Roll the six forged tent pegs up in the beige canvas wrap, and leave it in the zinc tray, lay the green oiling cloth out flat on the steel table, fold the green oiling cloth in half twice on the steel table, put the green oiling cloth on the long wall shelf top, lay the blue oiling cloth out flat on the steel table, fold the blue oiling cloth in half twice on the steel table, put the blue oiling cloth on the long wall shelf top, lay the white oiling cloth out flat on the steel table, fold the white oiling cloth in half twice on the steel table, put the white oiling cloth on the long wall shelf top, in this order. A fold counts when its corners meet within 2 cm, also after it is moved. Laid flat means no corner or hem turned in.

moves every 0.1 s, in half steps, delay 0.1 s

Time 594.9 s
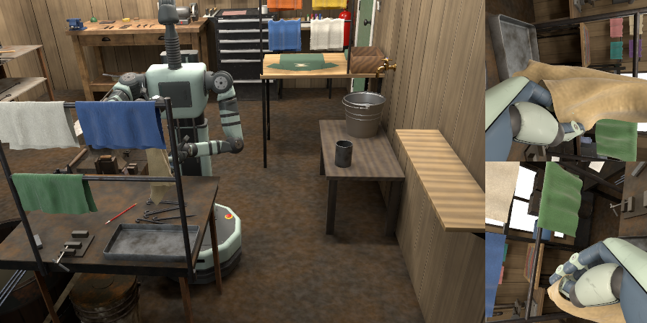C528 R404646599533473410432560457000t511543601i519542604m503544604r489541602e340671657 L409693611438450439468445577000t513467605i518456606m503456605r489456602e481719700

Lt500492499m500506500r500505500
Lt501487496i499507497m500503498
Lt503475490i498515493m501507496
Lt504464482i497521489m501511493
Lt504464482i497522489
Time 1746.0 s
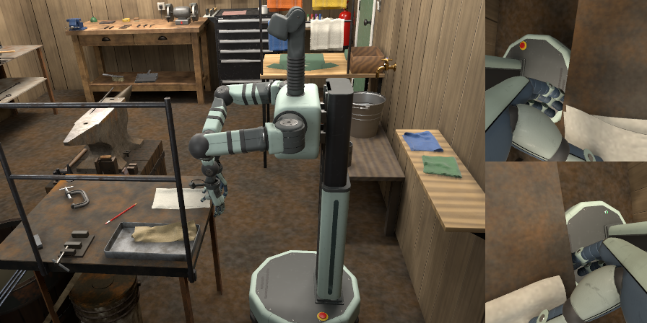C528 R455753645450582472576557532072t513496604i517579607m503581605r490581602e474655693 L454753619455580540434440545072t512506604i518421605m503422605r489422602e460655567

R508498498496500505500t500507501i500505499m500499500r500498500 L508498502503500505500t500491502r500504500
R507498496496500505500t501516501i500499500m500496500r500498500 L507498501503500505500t501481502i500507501m500503500
R505500497498500505500t500503500i500503499m500497500r500498500 L505498502505500504500t500498500i500503500r500503500
R508500498498500508500t500499500i500498499m500495500r500495500 L505498502506500506500t500500499i500503500m500503500
R508502498498500508500i500496499m500495500 L507500501504500507500t500501500r500504500
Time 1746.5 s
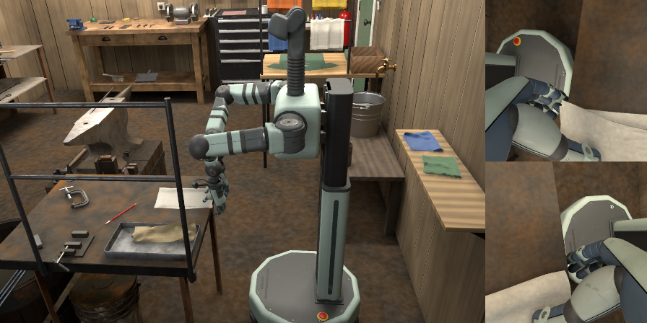C528 R456752644446578469573562530062t512503605i517579607m504576605r490577602e475655695 L455752619452577542436436543058t512497606i518428606m503427605r489427602e460655565

R507500496495502507500i500492499m500495500r500495500 L507498501504500507500t500503499i500500499r500501500
R507498496495502507500t500504500i500501500m500499500r500498500 L507498501506500506500t500500499i500503500m500504500r500503500
R508498498496500509500t501514500i500498501m500497500r500498500 L507500501506500506500t500496499i500504500
R506498499496500509500t500501500i500498500m500497500r500498500 L507500501505498509500t500492500i500505500m500505500r500504500
R508500498495500512500t500501500i500493499m500496500r500495500 L505498502506498510500t500490500
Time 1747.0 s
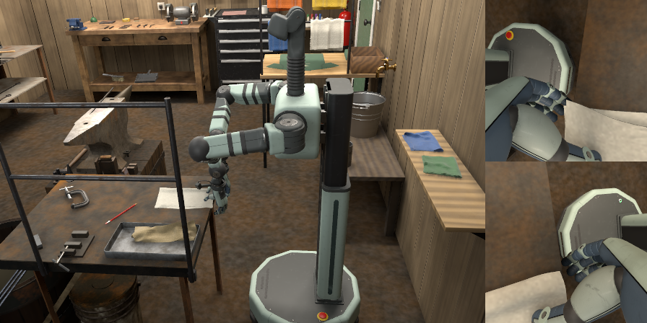C528 R457752643439572467567569527054t513507605i517575606m504570605r490572602e476657698 L456753620447571546440430540054t513497605i518431605m504431605r489431602e461656563

R508500498495500512500t500503500i500493499m500495500r500495500 L508498502508500509500t500496500i500503500r500503500
R508500498493500513500t500506500i500497500r500496500 L508500502508500509500t501488499i500508499m500505499r500506500
R507500496493502513500t500508500i500496500m500496500r500496500 L507500501508500509500t500499500i500502500m500503500r500503500
R507500496495502512500t500503500i500495500 L506500499507500508500t500497500i500501500
R505498497496500509500t500503500 L504500500507500508500r500501500
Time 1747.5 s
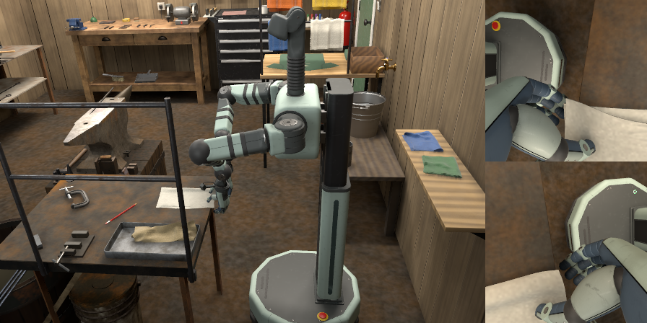C528 R459752642431563464559577523042t513511605i517567605m504564605r490565602e477659701 L458752620441563550447423534039t513488605i518438605m504437605r489437602e461658560

R504500500497500506500t500504500 L504500500t500490499i500505500m500502500r500504500
R504500500498500504500 L504500500502500503500t500499500i500500501m500501500r501500500
R504500500499500503500t500506499i500496500m500497500r500497500 L503500501t500498500i500501500r500499500
Rt501514498i500491499m500494499r500493500 Lt500498500i500498500r500498500
Rt500503500i500499500m500499500r500499500 Lt500497500
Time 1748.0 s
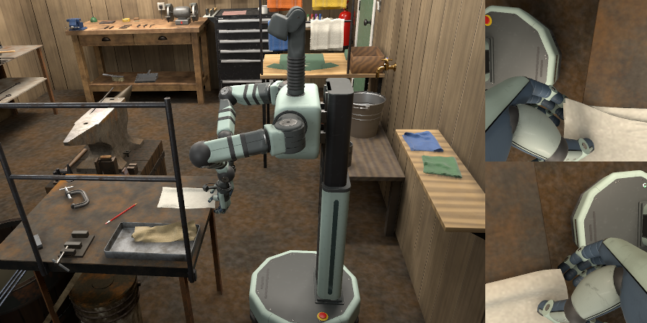C528 R459752642428559463556580521037t512513605i517563605m504563605r490563602e478660702 L458752620438560551450420532036t513487605i518439606m504438605r490438602e461659559

Ri500503500m500503500r500503500 Lt500496500
hold
Lt500495500
R502500499t501503499m499500500r499500500 L503500501t500496500
R503500498501500502500t501504499m500499500r500499500 L504500500499500503500
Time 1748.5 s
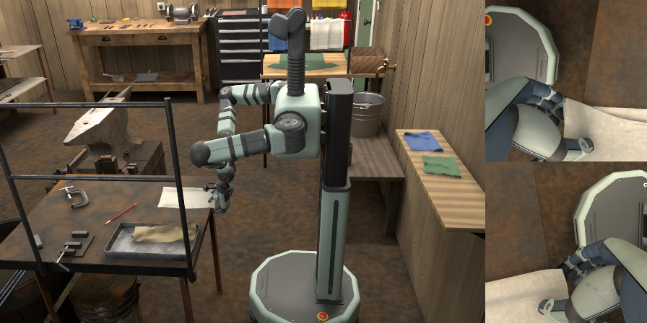C528 R460752642428559463555581521037t512514605i517562605m503563605r490564602e478660702 L458752620438559551450420532036t512486605i518438605m504438605r490437602e461659559

R506500499499500503500e502510503 L507500501i500501500r500502500e503510498
R509500500499500503500t500506499i500498500r500496500 L509500500500500504500t500496499r500501500e502510499
R507498501500500504500t500502500i500499500r500499500 Lt500495499
Rt500505500i500498500m500499500r500498500 L504498500
Rt501508499i500497499m500498499r500497500 Li500499500r500499500
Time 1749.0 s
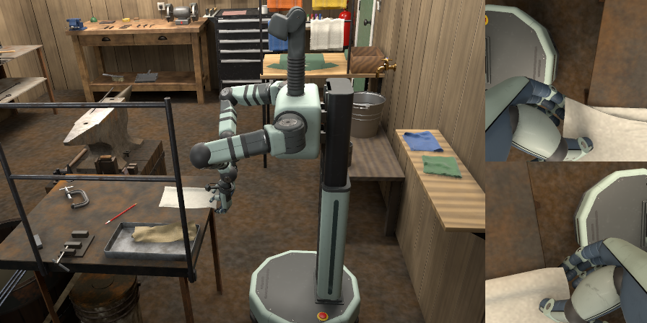C528 R461752642427557463553582521034t512515604i517561605m504562605r490561602e478661703 L459752621437558551452418532034t512485604i518439605m504438605r490438602e461660559

R499498498503500498500t501506499i500498500m500499500r500498500 L500498500498500501500
R496494498505500497500t500502500i500501500m500501500r500502500 L497494499496500500500t501497500i500498500m500499500r500498500
R494490497507500496500t500499500i500504500m500502500r500505500 L495488498493500499500i500499500r500499500
R491486496508500498500t500498500i500504500m500502500 L493484499493498499500t501499500i500499500r500499500
R494484497506500499500 L494484501495498498500t500502500
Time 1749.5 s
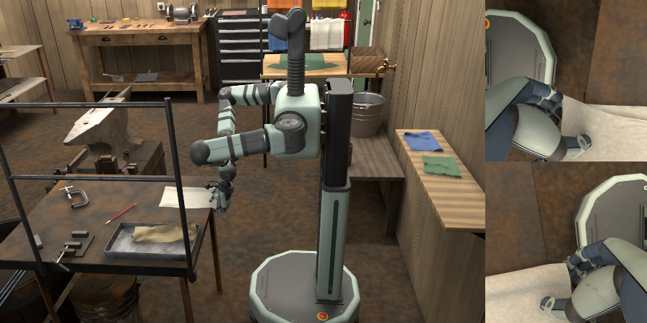C528 R460751641428560465555580524033t512517604i517562605m504562605r490562602e477660700 L458750620437560549452420535033t513482604i518437605m504437605r489437602e461659561

R496484498503500498500t500499500i500500501 L497484502496500498500i500501500r500501500
R499484498 L501486502i500501500r500501500
R502486499502500499500t500501500m500499500r500499500 L504486500498500501500t500500501m500501500
R504486500t500504500i500498499 L503486498t500499500i500501500
R504488500t501509499i500495499m500498500r500497500 L502488499i500502500m500502500r500502500
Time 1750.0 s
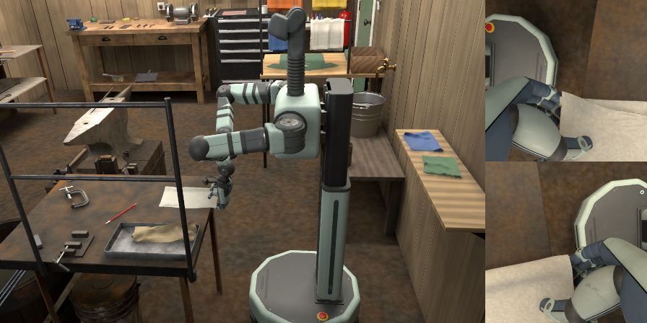C528 R459747641429562467556579526033t512517604i517562606m504562605r490563602e476656698 L458746620437561547451421537034t512483605i518438605m504438605r489437602e460655563

Rt500502501i500498500 L503494498499500498500t500496500m500501500r500504500
R503498501501500497500t500503500i500498500r500495500 Lt501490498i500505499m500502499r500506500
R503498501502500496500t501511497i500493498m500496499r500494500 L504498500498500497500t500498500i500503500m500503500r500502500
R503498501502500496500t500502500i500497500m500498501r500497500 L502498499498500497500t500499500m500501500r500503500
R504500500502500495500t500500501i500498501m500496501r500497500 L502498499498500497500t500492498i500505499m500503500r500503500
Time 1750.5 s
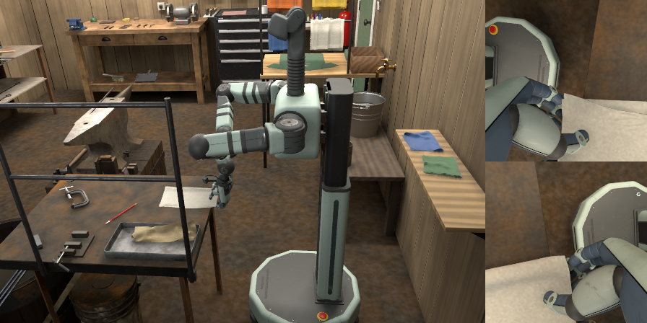C528 R459746641430563467557577527019t513526603i517555604m504559604r490557602e475655697 L458746620438563547449423538024t513478604i518442605m504440605r490442602e460654563

R504500500502500495500t499499501i500499501m500496500r500497500 L503500498495500496500t500499500i500502500m500502500
R504500502502500496500t500502500i500496500m500495500r500496500 L503500498495500496500t500498500i500504500m500504500r500504500
R504500502502500496500t500505499m500498499r500495500 L503500498498500497500t500500501m500504500r500504500
R504500502502500496500t501513496i500493498m500497499r500496500 L503500498498500497500i500504500m500504500r500504500
R503500501502500496500t500501500i500498500m500498500 Lt500498500i500504500m500504500r500504500
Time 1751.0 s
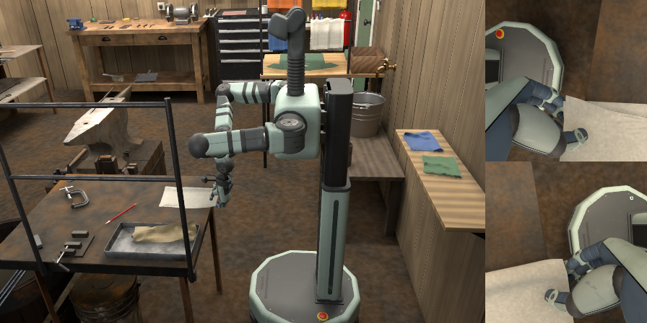C528 R460746642433567468561574529010t513530603i517551605m504554604r490551602e475654696 L459746619441567545446426540015t513474604i518447605m504446605r490448602e460653564

R503500501t500500502i500497501m500497501r500497500 L503500498499500498500t500497500i500504500m500504500r500503500
R504500500501500497500t499498502m500497501r500496500 L503500498499500498500i500504500m500504500r500504500
Rt500502501i500495500m500495500r500494500 L503500498498500497500t500497500i500504500m500505500r500505500
R503500501502500499500t500505500i500494500m500495500r500494500 L503500498t500497500i500505500m500505500r500505500
Rt500505500i500494500m500495500r500494500 L502500499t500497500i500505500m500505500r500505500
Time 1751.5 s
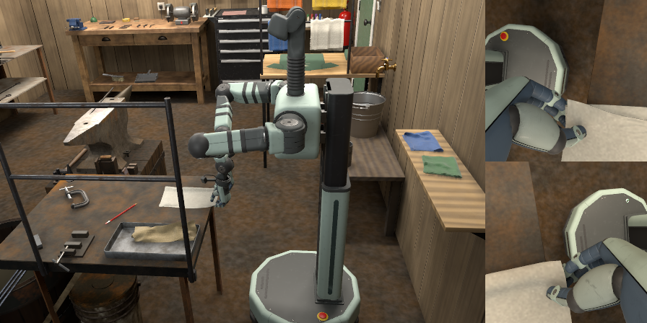C528 R461747642434569469562572529003t513532605i517546606m504548605r490544603e475654696 L459747619442569544445428541005t513470604i518454605m504452605r489455602e460653564

R503500501t500506500i501493499m500495500r500494499 Lt499497500i500505500m500505500r500505500
Rt500507500i500493498m500495500 L502500499t499497500i500505499m500505500r500506500
Ri500493498m500494500 Lt500495500i500506498m500505500
Rt500505498i499497499m500494499 Lt500494500m500506500
Rt502517495i499491496m500495497 Lt500491497m500503498
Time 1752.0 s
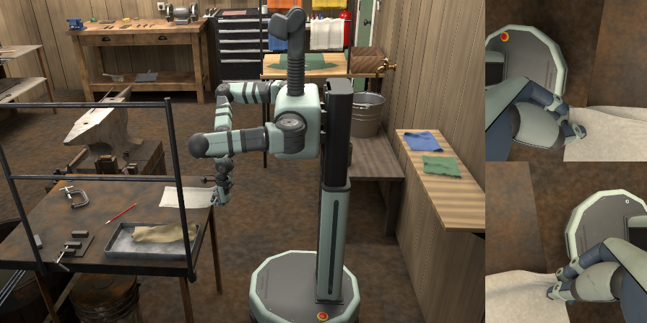C528 R461747642434569469562572530000t512531607i518543606m503543607r489539602e475654696 L459747619442569544445428541001t513471606i518457605m503457607r489462602e460653564

Rt503529489i498485493m500492495 Lt502479492i498512496m500507496
Rt505538483i497481490m501490494 Lt503469486i497518492m501511494
Lt504468484i498519491m501511494
Ri497479489
Lm502511494
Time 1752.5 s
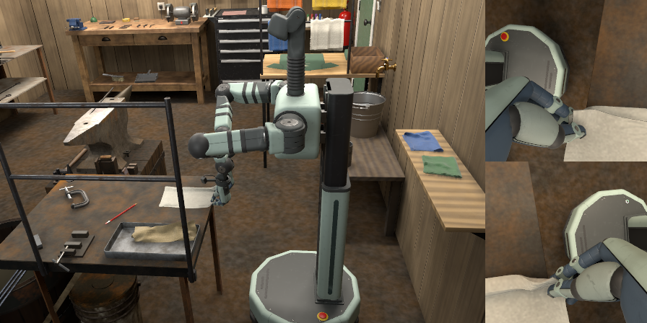C528 R461747642434569469562572530000t512534606i519544606m501543606r489539602e475654696 L459747619442569544445428541000t513469605i518459605m503458606r489462602e460653564

Li498518491
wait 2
R502496499499500498500 L503496501
R503494501 L503492501
R504486500i496478489 L504486500499500498500
R504480500 L505480497
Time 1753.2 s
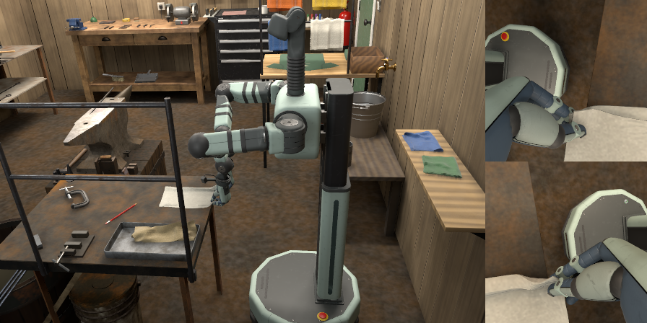C528 R461746642435569469563572529000t513535606i519545606m502542606r490539602e475653696 L459746619442569544445428541000t513469605i518459605m505458606r489462602e460652564

R504474500499500498500 L505474497
R504472500 L503472498502500499500
R503468501499500498500 L503470501502500496500
R504468500498500497500 L503470501
R502468499498502497500 L502468499501500497500
